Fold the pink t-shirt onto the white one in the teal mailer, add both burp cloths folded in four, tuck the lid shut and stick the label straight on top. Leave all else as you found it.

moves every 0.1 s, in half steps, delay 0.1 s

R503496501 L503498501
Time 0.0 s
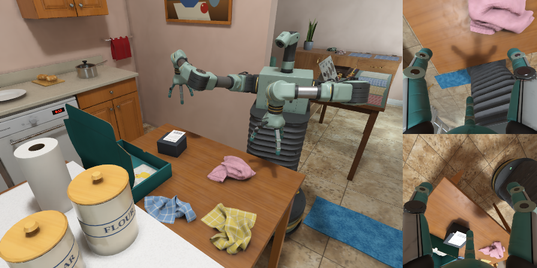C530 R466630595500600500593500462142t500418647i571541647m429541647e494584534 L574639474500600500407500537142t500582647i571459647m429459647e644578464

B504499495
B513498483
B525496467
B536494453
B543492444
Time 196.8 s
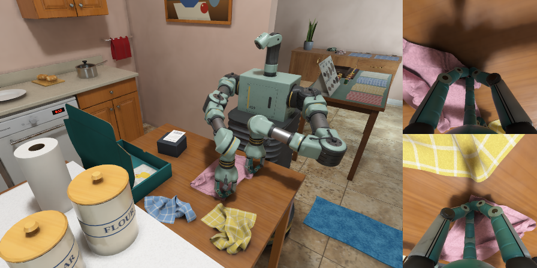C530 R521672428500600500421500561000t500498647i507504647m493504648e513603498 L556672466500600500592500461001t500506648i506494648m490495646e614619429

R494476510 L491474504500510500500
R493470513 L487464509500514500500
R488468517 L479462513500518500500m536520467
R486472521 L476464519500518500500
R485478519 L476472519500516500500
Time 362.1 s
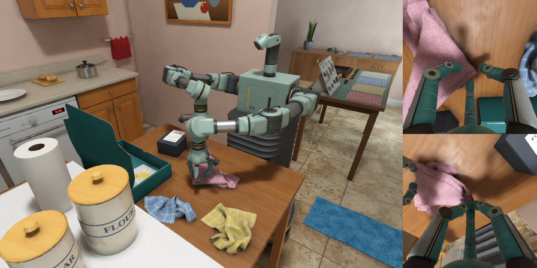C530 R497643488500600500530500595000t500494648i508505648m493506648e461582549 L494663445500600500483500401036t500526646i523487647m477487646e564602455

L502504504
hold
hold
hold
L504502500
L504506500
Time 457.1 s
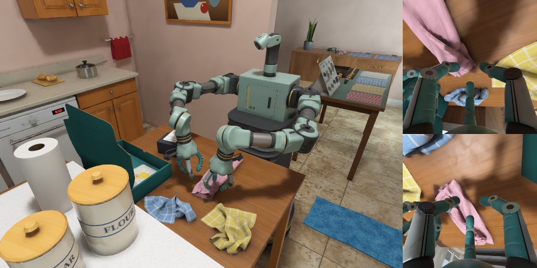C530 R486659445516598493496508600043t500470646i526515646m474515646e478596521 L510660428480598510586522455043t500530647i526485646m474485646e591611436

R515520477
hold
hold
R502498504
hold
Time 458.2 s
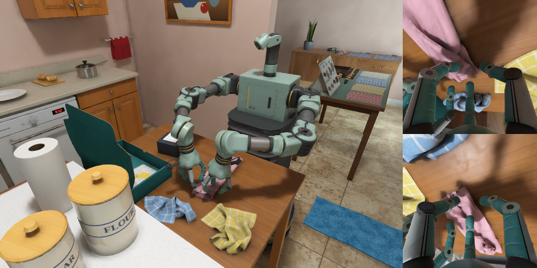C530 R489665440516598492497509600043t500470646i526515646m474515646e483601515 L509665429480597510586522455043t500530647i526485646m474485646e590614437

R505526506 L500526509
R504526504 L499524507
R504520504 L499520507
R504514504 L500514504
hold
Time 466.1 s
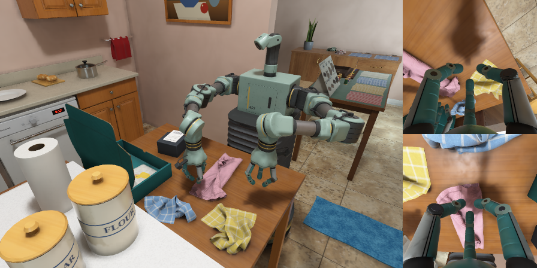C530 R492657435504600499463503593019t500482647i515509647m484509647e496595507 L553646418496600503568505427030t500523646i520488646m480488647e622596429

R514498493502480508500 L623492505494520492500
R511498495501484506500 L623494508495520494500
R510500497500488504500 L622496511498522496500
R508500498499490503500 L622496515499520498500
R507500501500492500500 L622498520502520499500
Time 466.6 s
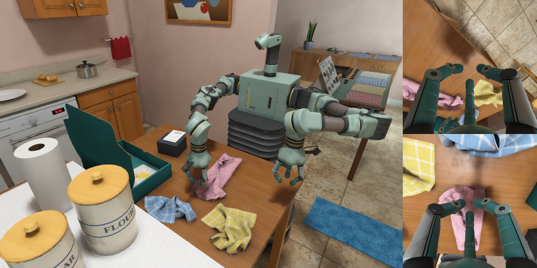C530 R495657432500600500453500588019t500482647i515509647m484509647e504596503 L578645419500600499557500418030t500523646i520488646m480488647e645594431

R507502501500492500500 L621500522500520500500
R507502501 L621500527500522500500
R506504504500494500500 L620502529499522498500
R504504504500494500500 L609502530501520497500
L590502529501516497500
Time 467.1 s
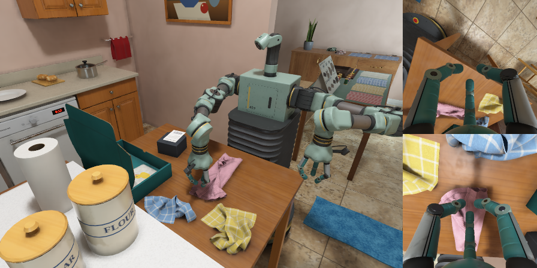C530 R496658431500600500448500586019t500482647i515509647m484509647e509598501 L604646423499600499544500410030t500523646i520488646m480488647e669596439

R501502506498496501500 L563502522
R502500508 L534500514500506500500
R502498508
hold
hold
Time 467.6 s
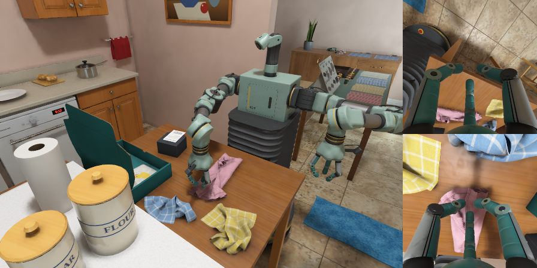C530 R496658431500600500446500584019t500482647i515509647m484509647e508599501 L614646426500600500538500407030t500523646i520488646m480488647e680599446

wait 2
Rt500510500i492495500m490506500
Rm489507501
Rm485509503
Rm484509502
Rm485509501
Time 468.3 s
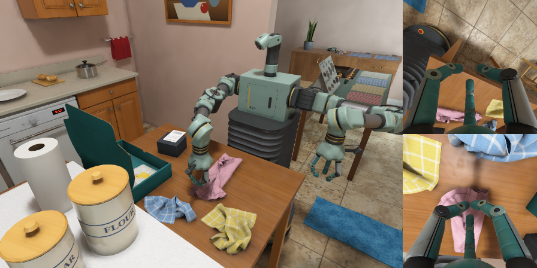C530 R496658431500600500446500584016t500491647i508505647m474515648e508598501 L614646426500600500538500407030t500523646i520488646m480488647e681599446

Rm486508500
Rm486508499
Rm488507498
hold
hold
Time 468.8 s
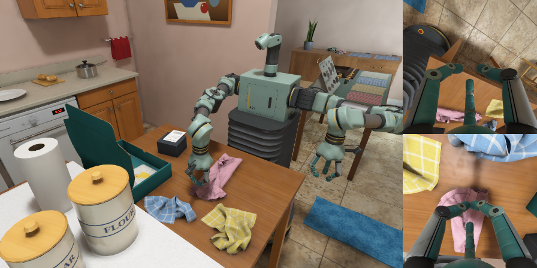C530 R496658431500600500447500584032t500492647i508504647m453527648e508599501 L614646426500600500538500407030t500523646i520488646m480488647e681599446

Rm498501499
hold
R505498506499496498500t500484500i513508500m530483500
R513498507499492498500
R523498506497484499500i512507500
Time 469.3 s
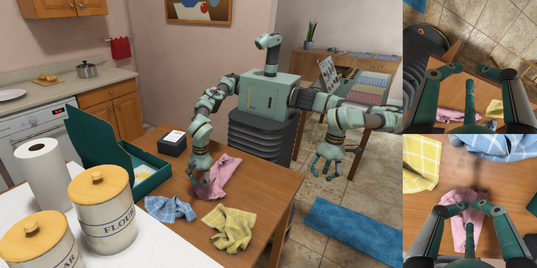C530 R496658430500600500446500584034t500484647i513507647m462522648e508599501 L614646426500600500538500407030t500523646i520488646m480488647e681599446

R531498504496476502500
R538498504496468500500
R542498504496466500500
R543498501494464501500
R543498501494464501500
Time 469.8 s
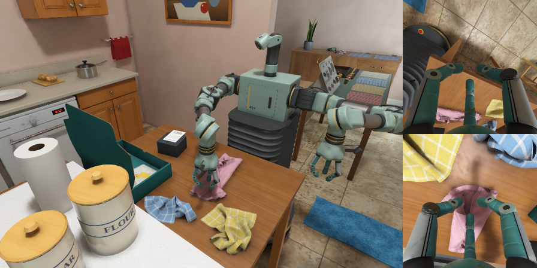C530 R503659430500600498431502572033t500476647i521512647m478513647e505596502 L614646426500600500538500407030t500523646i520488646m480488647e681599446

R543500501494464501500
R541504502496464500500
R542508504496466502500
R544516503496464502500
R539518503496468502500
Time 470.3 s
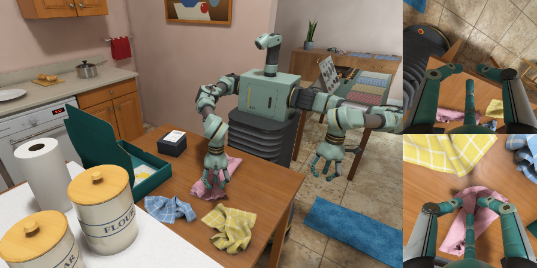C530 R512660429500600494414503550033t500476647i521512647m479513647e504595503 L614646426500600500538500407030t500523646i520488646m480488647e681599446

R532518502498472501500
R521512503498482501500
R513506504
hold
hold
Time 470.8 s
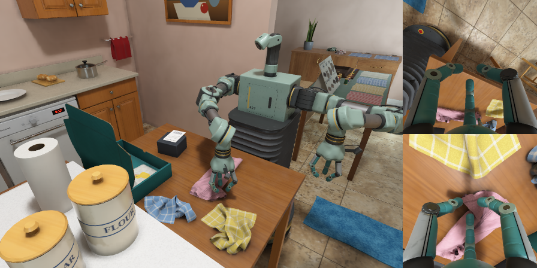C530 R517663429500600493408503539033t500476647i521512647m479513647e505596503 L614646426500600500538500407030t500523646i520488646m480488647e681599446

R500498504
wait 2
R500502504
R500508504
R500518504502498499500
R500526504
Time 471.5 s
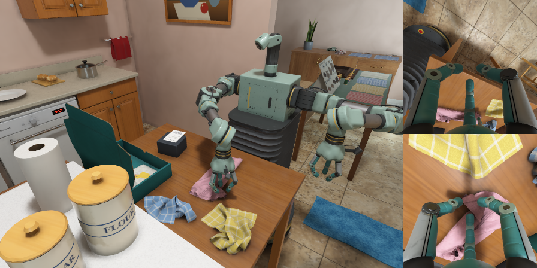C530 R517664429500600493408503539033t500476647i521512647m479513647e505597503 L614646426500600500538500407030t500523646i520488646m480488647e681599446

R501530506
R500530504502500499500
R498524505
R498520505
hold
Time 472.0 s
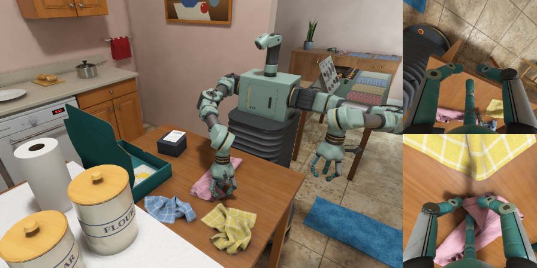C530 R517670429501600495408503538033t500476647i521512647m479513647e505601502 L614646426500600500538500407030t500523646i520488646m480488647e681599446

R500504504
hold
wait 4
R498496505
hold
hold
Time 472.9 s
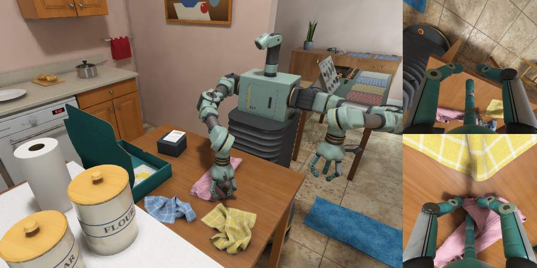C530 R517672429501600495408503538033t500476647i521512647m479513647e506602502 L614646426500600500538500407030t500523646i520488646m480488647e681599446

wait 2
Rt500506500i495497500m505497500
R501498506
Rt500506500i495497500m505497500
Rt500506500i495497500m505497500
Rt500506500i495497500m505497500
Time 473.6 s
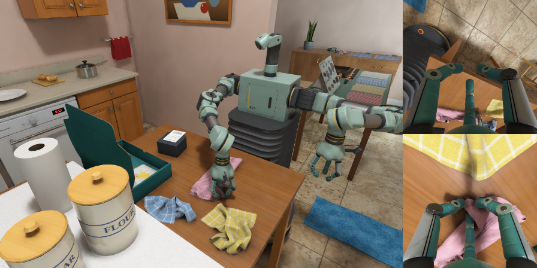C530 R517672429501600495408503538023t500482647i517510647m483510647e505602502 L614646426500600500538500407030t500523646i520488646m480488647e681599446

Rt500506500i495497500m505497500
Rt500506499i495497499m506496499
Rt500506499i495497499m506496499
Rt500505500i495497500m505497500
Rt500505500i495497500m505497500
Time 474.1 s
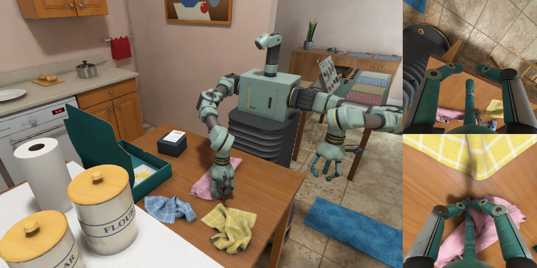C530 R517672429501600495408503538006t500490646i511506647m490506647e505602502 L614646426500600500538500407030t500523646i520488646m480488647e681599446

Rt500506499i494496499m506497499
Rt500507499i493496499m507496499
Rt500508496i489494494m510494494
Rt500521488i474485482m525485482
Rt500532478i463478466m537479466
Rt500534475i460477461m540477461
hold
Ri461477462
hold
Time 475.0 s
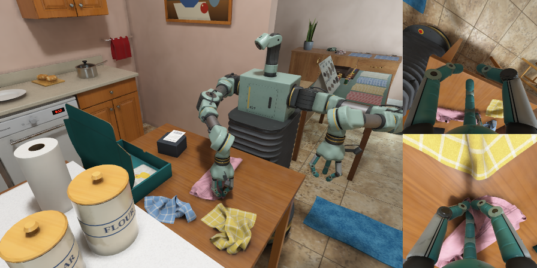C530 R517671429501600495408503538002t500493648i509505648m492505648e505602502 L614646426500600500538500407030t500523646i520488646m480488647e681599446

R499500503
hold
hold
R500500504
hold
hold
hold
R500500504
hold
R500502504
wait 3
R497492504499502498500
R496484504498504496500
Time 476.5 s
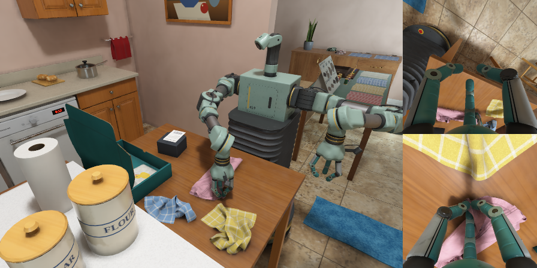C530 R517672429501600494408503538002t500493648i509505648m492505648e505602502 L614646426500600500538500407030t500523646i520488646m480488647e680599446

R490472503496508491500
R487462502491510487500
R485458501487514479500
R481462503486514471500
R479468502483514466500m539477462
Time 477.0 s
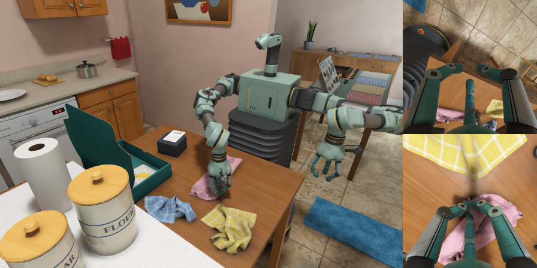C530 R515667429507599490410510543002t500493648i509505648m493505648e500600504 L614646426500600500538500407030t500523646i520488646m480488647e680599446

R479472502484514463500
R477476503482514464500
R477480503482514464500
R476488505484514463500
R476492505484514463500
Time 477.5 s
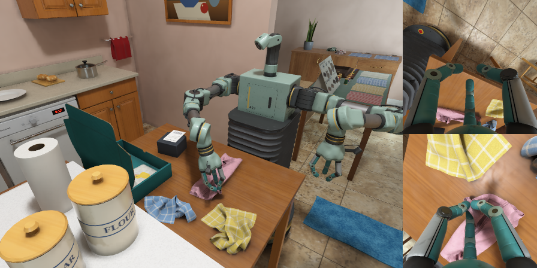C530 R512662428529593477421536549002t500493648i509505648m493505648e487603512 L614646426500600500538500407030t500523646i520488646m480488647e681599446

R475498508486514462500
R473500509487512462500
R473502509487512462500
R471504510487512462500
R470506511487512462500
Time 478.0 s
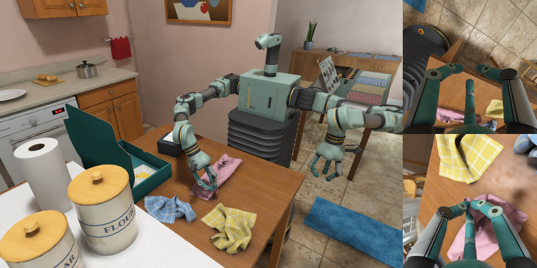C530 R507661429549580465438560551002t500492648i509505648m493505648e478612520 L614646426500600500538500407030t500523646i520488646m480488647e681599446

R468508512489512461500
R466514513491510460500
R467520514494508461500
R469522513497506468500
R477518512496504475500
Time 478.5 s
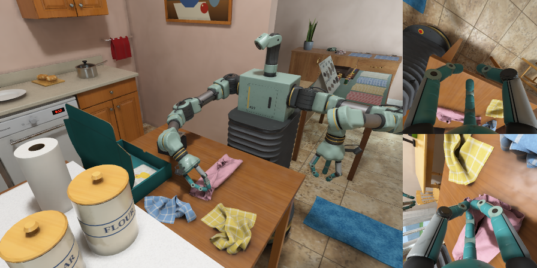C530 R501663430566561456461578550002t500492648i509505648m493505648e474623526 L614646426500600500538500407030t500523646i520488646m480488647e681599446

R487510509
R495504507498500492500
hold
hold
R502496504
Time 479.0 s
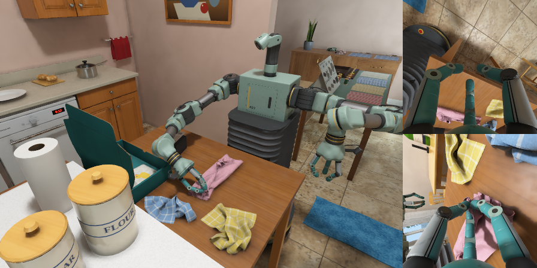C530 R498666431572553454471582549002t500492648i509505648m493505648e475628526 L614646426500600500538500407030t500523646i520488646m480488647e681599446

hold
hold
hold
R502496504
hold
hold
R502496504
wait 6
R504498503t500532476i462478464m537478464
Rt500520485i474485478m525485478
R504500500t500499495i496498493m503498493
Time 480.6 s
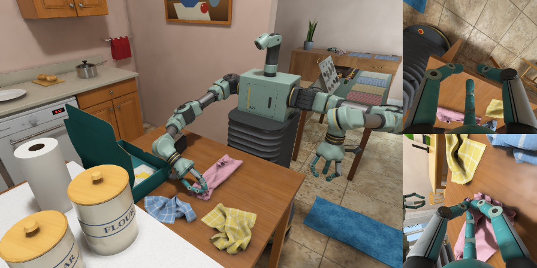C530 R498666431572553454471582549002t500492648i509505648m493505648e476628526 L614646426500600500538500407030t500523646i520488646m480488647e681599446

R504500500t500487498i509506498m489506498
R506500499t500485500i511508500m487508500
R504500503t500486501i512508501m486508501
R492496511501500502500t500495501i505504501m494504501
R479490520502500504500t500500501i501500500
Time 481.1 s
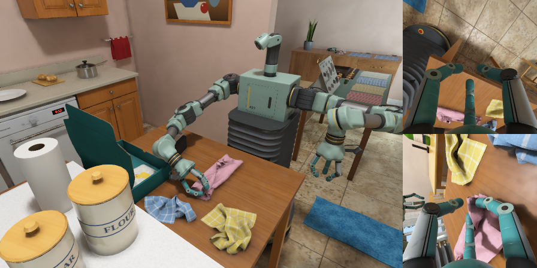C530 R499666430572553454471582549030t500477646i520511646m480511646e476628525 L614646426500600500538500407030t500523646i520488646m480488647e681599446

R468482525505500511500t500502500i499499500m501499500
R465476529510502515500m501499500
R465470529513504522500
R469462527517504525500
R477460521519506529500
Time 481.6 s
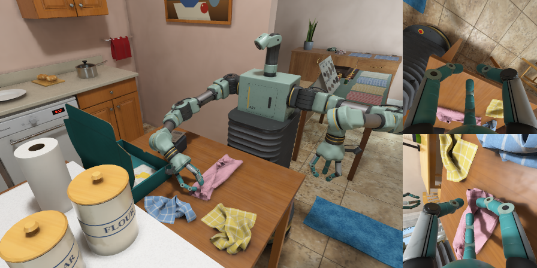C530 R493663435566562457464576554029t500478646i519511646m480511646e472623528 L614646426500600500538500407030t500523646i520488646m480488647e681599446

R485460514520506530500
R493468508521506532500
R500474504521508532500
R506478499521508532500
R509480496519510533500
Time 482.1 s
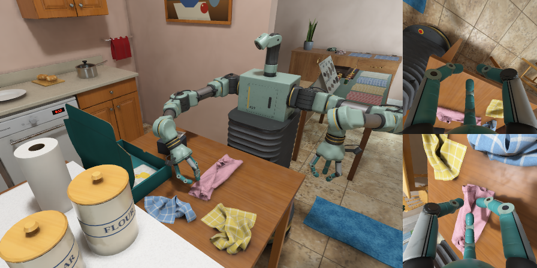C530 R490657437549580464453558566028t500478646i519511646m480511646e470611528 L614646426500600500538500407030t500523646i520488646m480488647e681599446

R513482494519508533500
R512486492519508533500
R513490491521508532500
R512492492521510532500
R512496492522508531500
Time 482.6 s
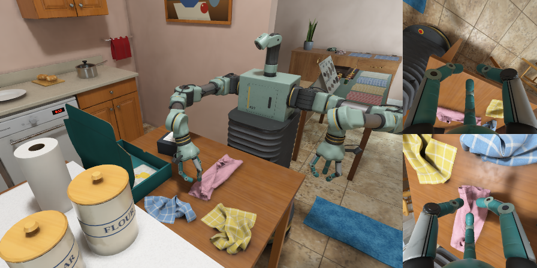C530 R491655435527593475446536576028t500478646i519511646m480511646e476600522 L614646426500600500538500407030t500523646i520488646m480488647e681599446

R512500492523508529500
R512504492525508528500
R513506491525508528500
R513508494521506525500
R509506496516504519500
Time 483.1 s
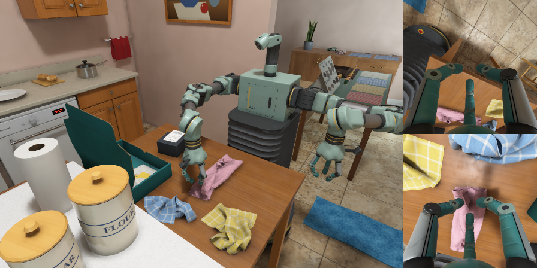C530 R493657433506599490446511583028t500478646i519511646m480511646e491595510 L614646426500600500538500407030t500523646i520488646m480488647e681599446

R506502499510502511500
R502500504
hold
hold
hold
hold
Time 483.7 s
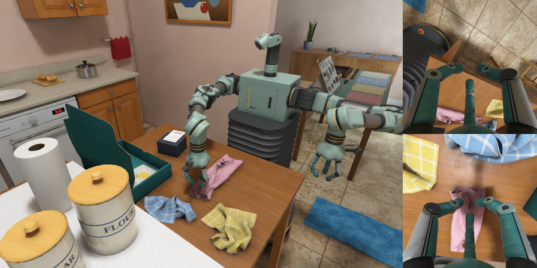C530 R494657432500600496446503584028t500478646i519511646m480511646e500596505 L614646426500600500538500407030t500523646i520488646m480488647e681599446

hold
hold
R502498508
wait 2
R501498506
hold
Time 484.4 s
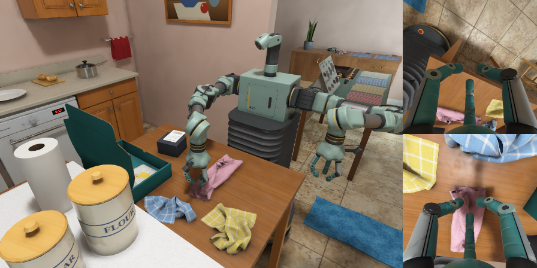C530 R494658432500600496446503584028t500478646i519511646m480511646e500596505 L614646426500600500538500407030t500523646i520488646m480488647e681599446

hold
Rt500512501i492496501m488507501
Rm483510503
Rt500512500i492495501m483510503
Ri492495499m483510501
Rm485509499
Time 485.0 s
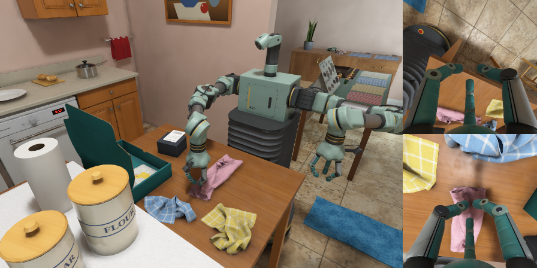C530 R494658432500600496446503584027t500491647i512507648m464520649e500596505 L614646426500600500538500407030t500523646i520488646m480488647e681599446

Ri496498499m486508498
Rm489506498
hold
hold
R502504504501502502500
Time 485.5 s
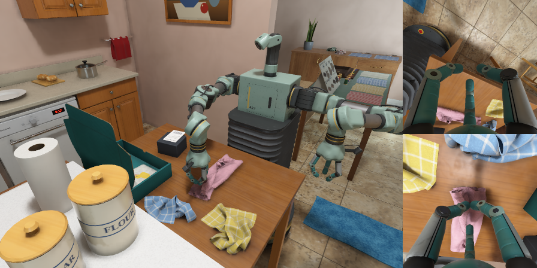C530 R494658432500600496446503584036t500492647i508505647m447530647e500596505 L614646426500600500538500407030t500523646i520488646m480488647e681599446

R504510500503506501500
R506520495504510500500
R508528494504512498500
R509532496504512498500e585558464
R507524501e568546475
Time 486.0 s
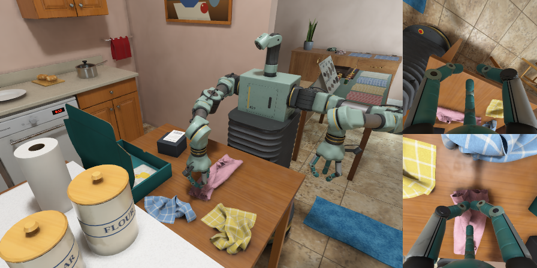C530 R495661430500600499451501587036t500492647i508505647m447530647e506600501 L614646426500600500538500407030t500523646i520488646m480488647e681599446

R505514506
hold
hold
hold
hold
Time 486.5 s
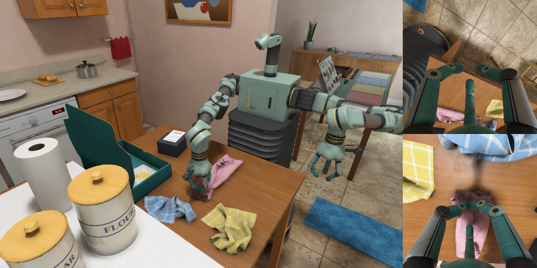C530 R495664430500600499453501588036t500492647i508505647m447530647e515605498 L614646426500600500538500407030t500523646i520488646m480488647e681599446

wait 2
R500500509497500495500e471496510
R500502509493500490500
R498508510488502481500
R500514509486502476500
R502520508487502478500
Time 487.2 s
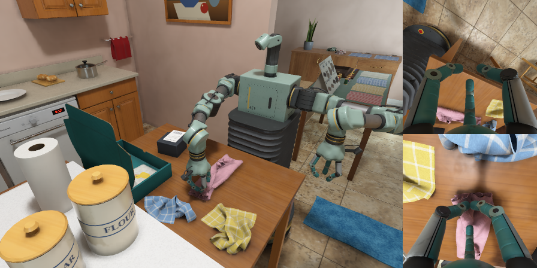C530 R495665430506600496454507588036t500492647i508505647m447530647e507603501 L614646426500600500538500407030t500523646i520488646m480488647e681599446

R503524505
R504522504
R504518504
hold
hold
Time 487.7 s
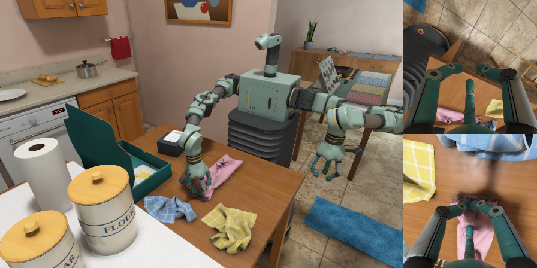C530 R496670429514599491455515588036t500492647i508505647m447530647e499606505 L614646426500600500538500407030t500523646i520488646m480488647e681599446

R499500507
hold
hold
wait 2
R501502506
R501506506
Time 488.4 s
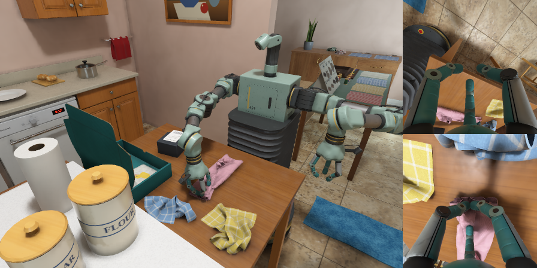C530 R495671429514599491455515588036t500492647i508505647m447530647e499606505 L614646426500600500538500407030t500523646i520488646m480488647e681599446

R501506506
hold
hold
Rm510495500
Rm518490501
Rm511495504
